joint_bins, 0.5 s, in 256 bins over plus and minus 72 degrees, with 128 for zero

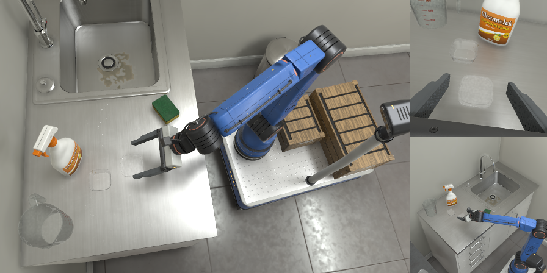R joints -23 -9 107 -37 42 50, 892 73 978, 77 -11 -63, -14 -99 0, 104. Camera 849 400 2037, -18 -31 -93, -96 27 9

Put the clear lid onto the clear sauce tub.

129 130 131 126 123 131 202
